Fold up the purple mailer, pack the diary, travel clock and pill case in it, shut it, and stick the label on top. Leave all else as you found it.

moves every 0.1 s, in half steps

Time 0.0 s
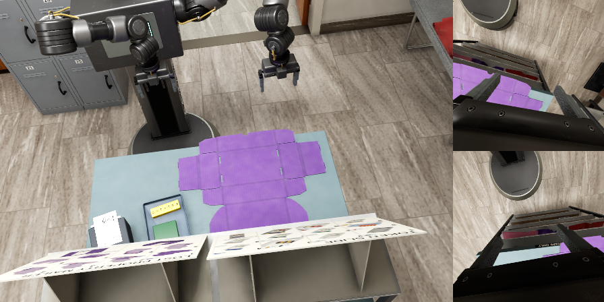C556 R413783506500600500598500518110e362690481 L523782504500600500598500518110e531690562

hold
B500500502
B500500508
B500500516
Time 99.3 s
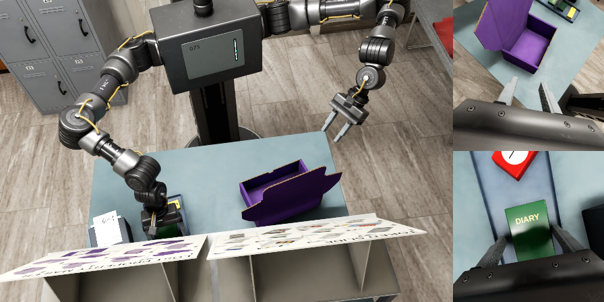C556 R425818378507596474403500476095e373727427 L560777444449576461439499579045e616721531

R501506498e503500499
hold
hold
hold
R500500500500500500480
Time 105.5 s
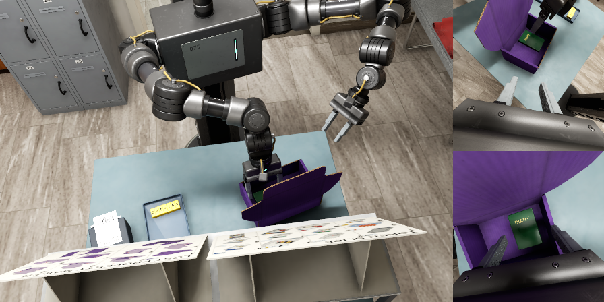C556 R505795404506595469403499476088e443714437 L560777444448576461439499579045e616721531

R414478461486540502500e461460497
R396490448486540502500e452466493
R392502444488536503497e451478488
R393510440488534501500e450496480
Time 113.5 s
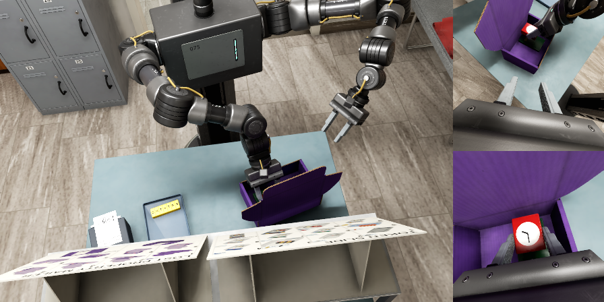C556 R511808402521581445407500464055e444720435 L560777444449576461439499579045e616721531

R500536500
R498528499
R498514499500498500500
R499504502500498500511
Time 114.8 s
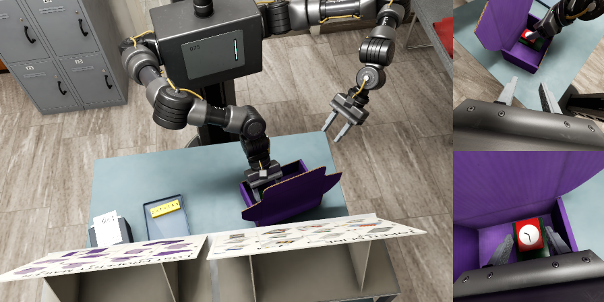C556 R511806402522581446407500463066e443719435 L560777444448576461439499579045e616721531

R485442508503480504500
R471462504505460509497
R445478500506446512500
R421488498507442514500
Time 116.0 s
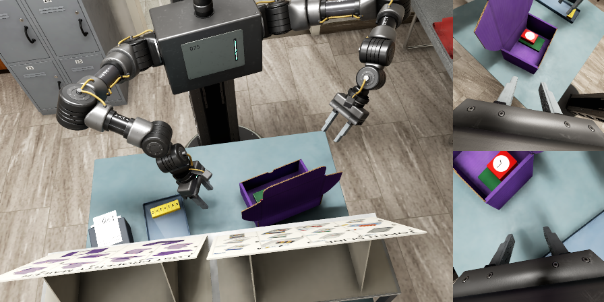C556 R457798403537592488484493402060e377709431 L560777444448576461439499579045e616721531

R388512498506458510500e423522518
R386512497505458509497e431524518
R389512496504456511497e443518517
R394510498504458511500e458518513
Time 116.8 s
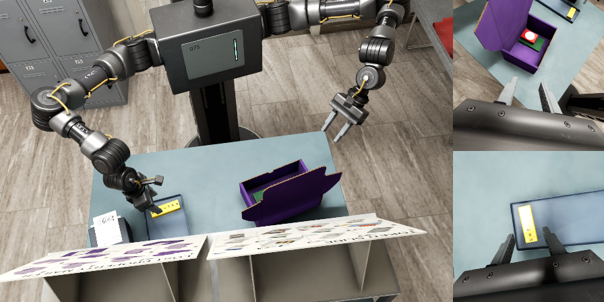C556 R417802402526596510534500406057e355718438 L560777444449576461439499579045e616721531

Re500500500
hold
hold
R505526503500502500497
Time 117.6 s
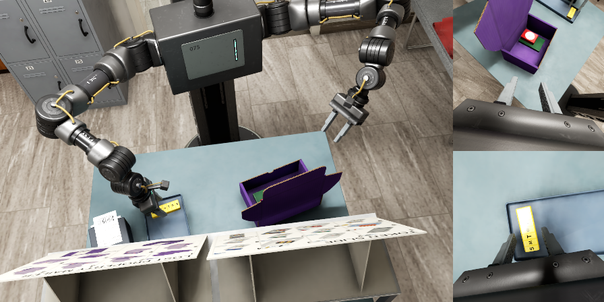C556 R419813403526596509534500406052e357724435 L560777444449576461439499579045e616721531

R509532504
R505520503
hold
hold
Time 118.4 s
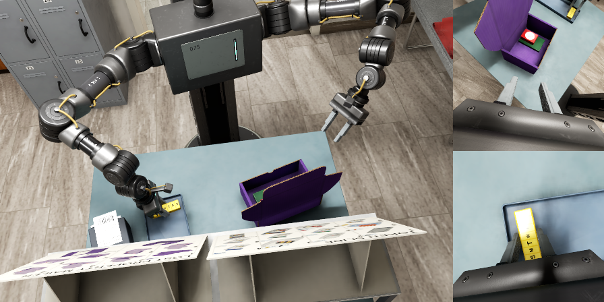C556 R421818404526596509533500406033e358727434 L560777444449576461439499579045e616721531

hold
hold
R500488500
R500476500
R500472500
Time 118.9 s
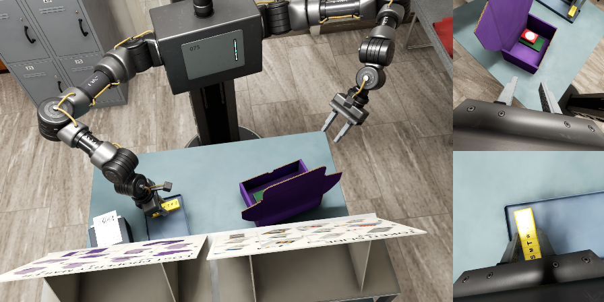C556 R420815404526596509533500406033e357725434 L560777444449576461439499579045e616721531

R502472501500502500500
R517464501500516500500
R537460502500534500500
R564462506500544500500e526478492
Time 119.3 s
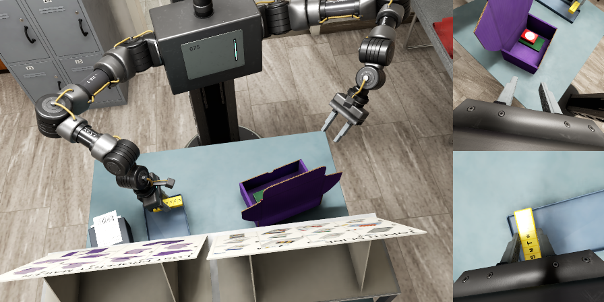C556 R426807404527596504516500401033e357722435 L559777444449576461439499579045e616721531

R589462509500546500500
R604466510500544500500
R610472510500542500500
R614476512501540498500
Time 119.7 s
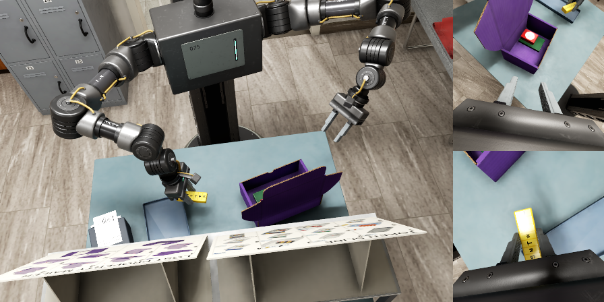C556 R449800406527596496484500401033e371718430 L560777444449576461439499579045e616721531

R612478511501538498500
R614478512500536500500e609478485
R616480513500536500500e619478492
R616482513498536499500
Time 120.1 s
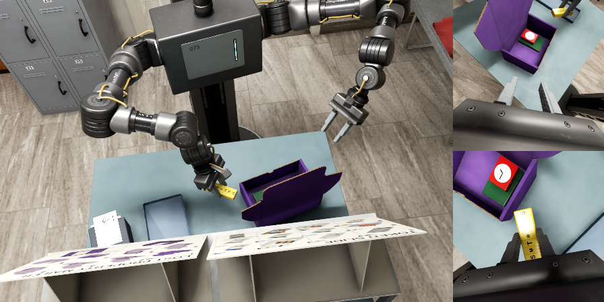C556 R474796409525596489458500409033e395714427 L560777444449576461439499579045e616721531

R613486514498534499500
R613488514500534500500
R614488512500536500500
R616490513500538500500
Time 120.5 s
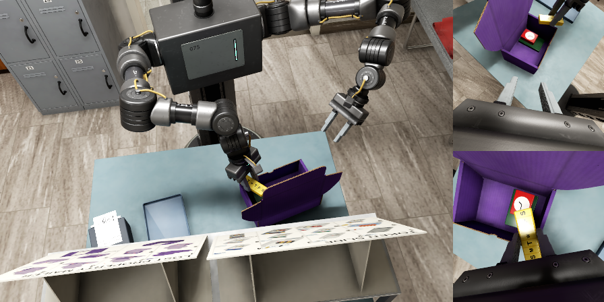C556 R499793411521596483435500424033e422713429 L560777444449576461439499579045e616721531

R613492514498538499500
R609496514498542499500
R603500511498546499500
R587504508498544499500
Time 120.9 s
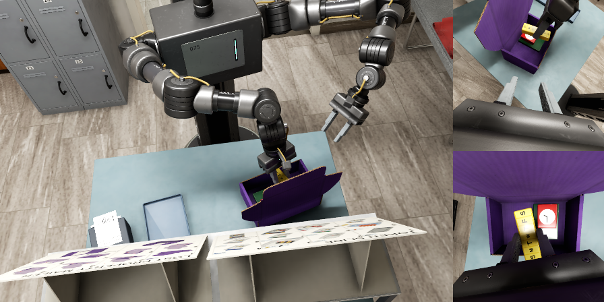C556 R522793414514596477414500449033e450716440 L560777444449576461439499579045e616721531

R567506508500536500500e596516568
R534504503500520500500e555506544
R509500500498508499500
hold
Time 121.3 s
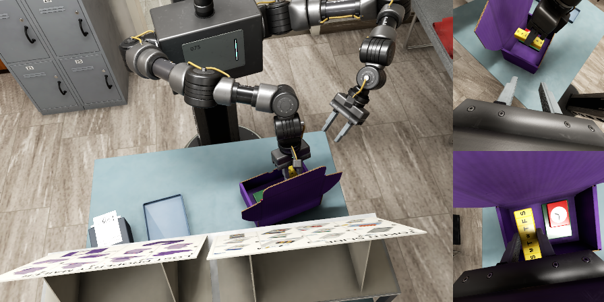C556 R529794415511596475408500461033e463718450 L560777444448576461439499579045e616721531

hold
R500500500
hold
R502516501
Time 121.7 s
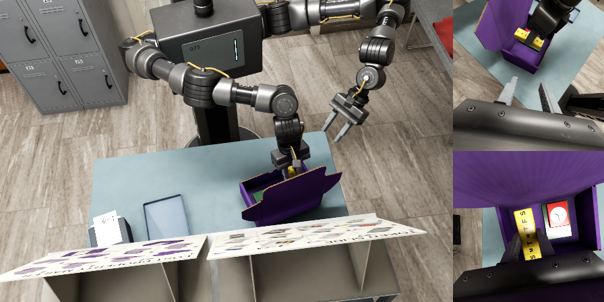C556 R529794415511596475408500461033e463718450 L560777444448576461439499579045e616721531

R498542499
R497560496
R499566497
R501566498
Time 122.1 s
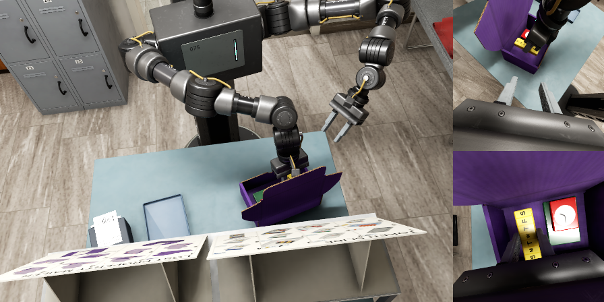C556 R529807414511596475408500461033e464725448 L560777444449576461439499579045e616721531

R500560500
R500548500
R498540499
R498526499
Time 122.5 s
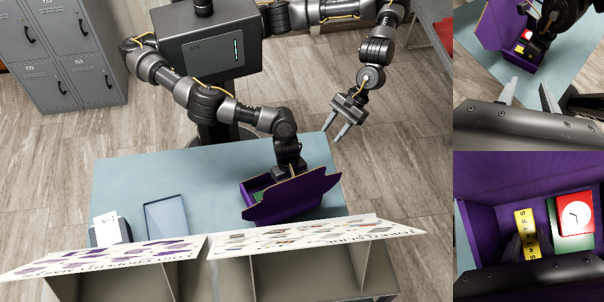C556 R529817414511596475408500461033e465733447 L560777444449576461439499579045e616721531

R500510500
R500502500500500500511
hold
hold
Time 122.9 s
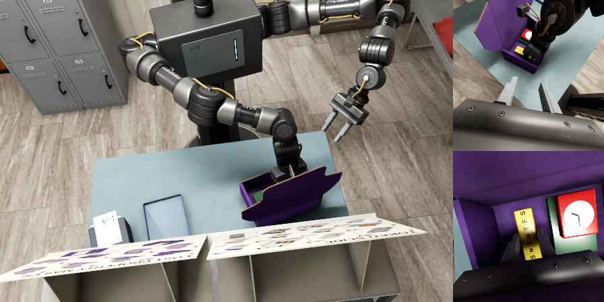C556 R529818414511596475408500461041e465734447 L560777444448576461439499579045e616721531

hold
hold
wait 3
R500470500
R500440500
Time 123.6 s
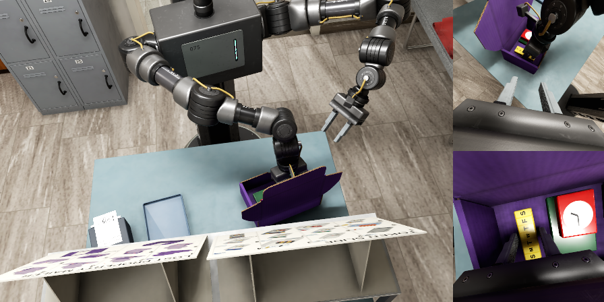C556 R529816414511596475408500461044e465732447 L560777444448576461439499579045e616721531

R499418502
R499410502
R500404500
R500412500
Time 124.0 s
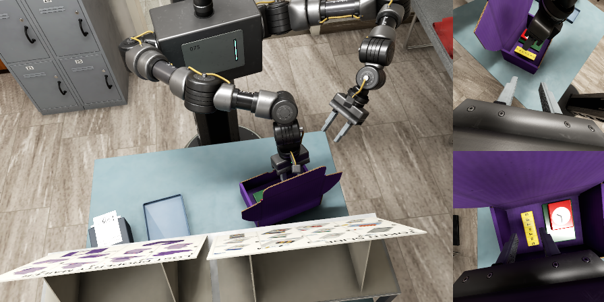C556 R529797414511596475408500461044e464720449 L560777444448576461439499579045e616721531

R500446500
R499482502
hold
hold
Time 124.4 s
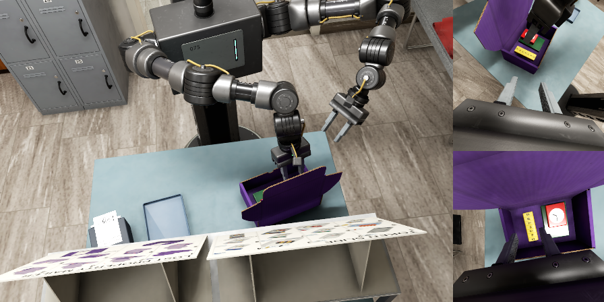C556 R529790414511596475408500461044e464716451 L560777444448576461439499579045e616721531

R482486496497488496500 L510482498503504493500
R461470493495474491503 L521464492509510486500
R441458481493464486500 L518456467510512483500
R427458467493458483506e365460436 L512460437510512483500e450434419
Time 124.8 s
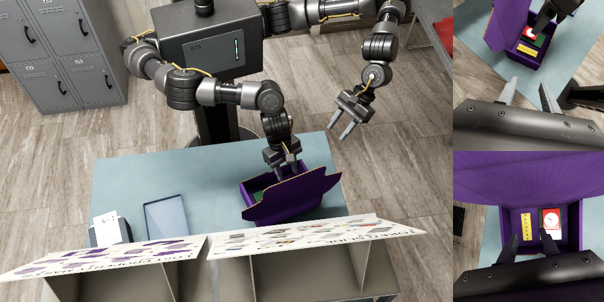C556 R522784413521594474416503446047e448711441 L564771441453582467444500583045e612714525

R420458458493456483500e357470443 L510468414512512484500
R419460452492456485503e354484453 L511474403512510484500
R419462446492456485500 L506486403510510483500
R418464443492456485504 L501496410510512483500
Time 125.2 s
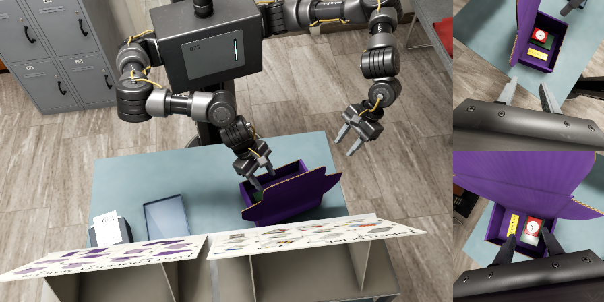C556 R505775402540589478439507421053e417706431 L566765421461589479451499587045e594701501

R417470441493456483500 L494512429510512483500
R419476437493452483504 L491524449510508485500
R429486440491448482500 L496520476504504491500
R445498447489448481500 L501508494
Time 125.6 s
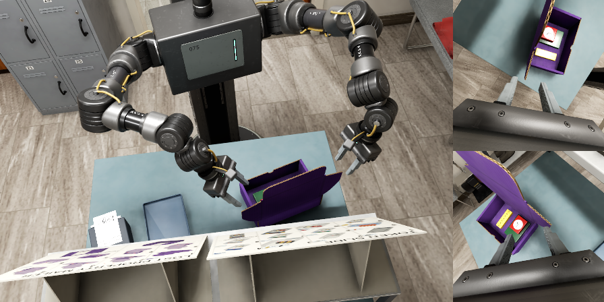C556 R487770389557582490473508404061e393710428 L564768409469594487457498590045e577700485

R472516460488450483500
R493526472490456484500 L504500502
R500522487495474491500
hold
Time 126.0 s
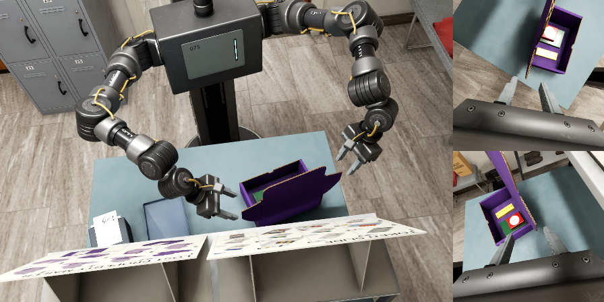C556 R483774382566575504503503400061e390717426 L565769409469594487457498590045e577700485

hold
hold
hold
R501500498
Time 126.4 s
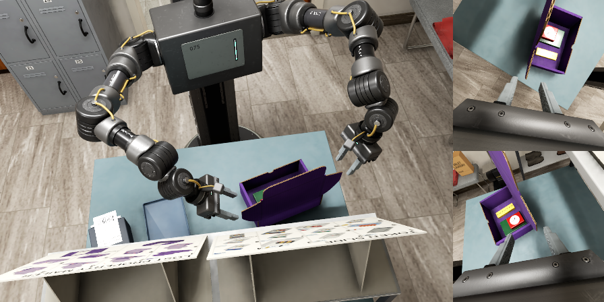C556 R483774383566575504503502400061e390717426 L565768410469594487457498590045e577700485

hold
L502500501
hold
hold
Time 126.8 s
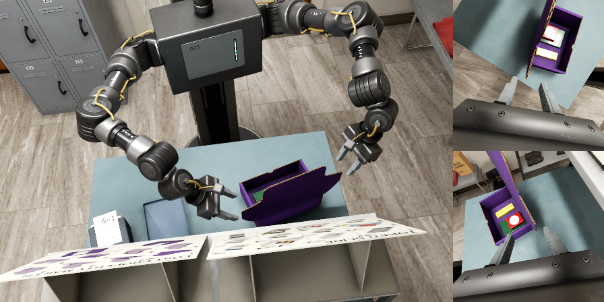C556 R483774382566575504503502400061e391717426 L565769410469594487457498590045e577700485

hold
hold
R513512502 L493522497501500498494
R522526504 L486542493503500499488
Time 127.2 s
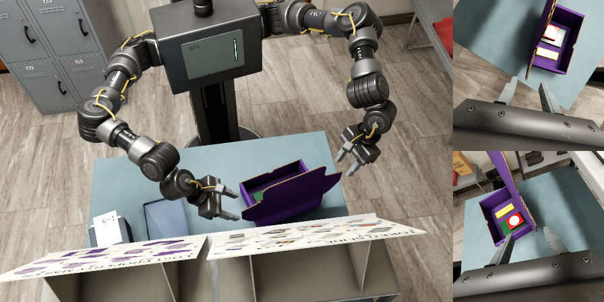C556 R485776383566575504503502400061e391718426 L564772409469594487457498590042e577701484

R530532503 L484552492
R530532503502498501500 L486550491499500502491
R528530502 L485550495
R527528504500500500460 L485544495500500500474
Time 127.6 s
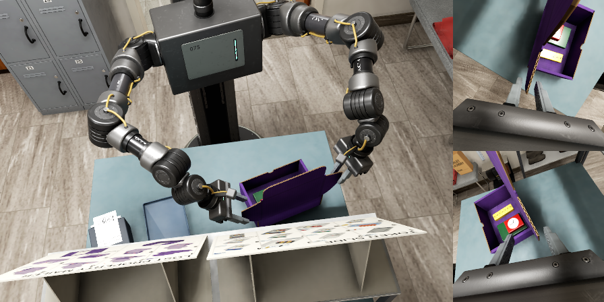C556 R491783383566575505504503400061e397722424 L560783408468594488457497590019e579708482

R516518503500500500460 L490528498
R502506501500500500460
R497500501500500500460
R500498500500500500462
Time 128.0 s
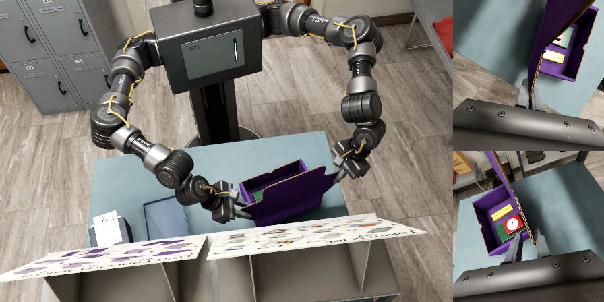C556 R492784383566575505504503400019e399724424 L560785407469594488457498590002e579710481

hold
hold
L500502500
R499502502500504500500 L499502502500496500500
